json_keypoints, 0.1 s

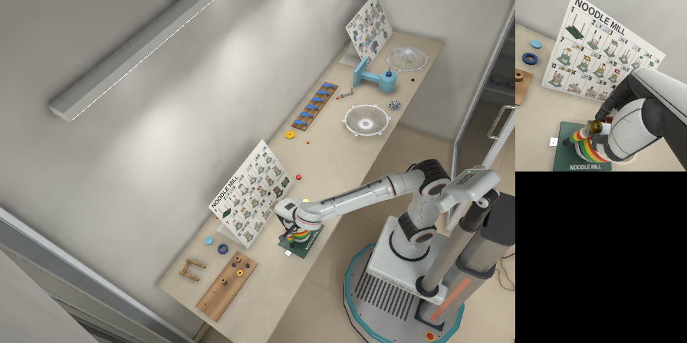R 509 264 199, -1 0 -100, 90 -43 0, 13, tips 17 41 176, 23 87 178, 10 64 89, -14 61 79, -31 59 72. Base. Camera 88 814 1527, 41 -44 -80, -85 -50 -16
{"arm": {"points": [509.9, 264.0, 319.3, 494.3, 271.0, 199.4, 524.2, 256.6, 199.2], "thumb": [16.8, 41.0, 176.2], "index": [22.9, 87.2, 178.1], "middle": [9.6, 63.6, 88.7], "ring": [-14.1, 61.1, 79.3], "little": [-31.2, 59.4, 71.9]}, "base": [0.0, 0.0, 0.000]}

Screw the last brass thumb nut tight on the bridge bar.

{"arm": {"points": [509.8, 263.9, 319.4, 491.4, 272.1, 199.5, 526.8, 255.0, 199.3], "thumb": [19.8, 37.8, 176.2], "index": [21.8, 93.0, 178.1], "middle": [9.6, 62.5, 95.3], "ring": [-14.1, 59.0, 84.9], "little": [-30.8, 57.3, 76.5]}, "base": [-0.1, 0.1, 0.000]}
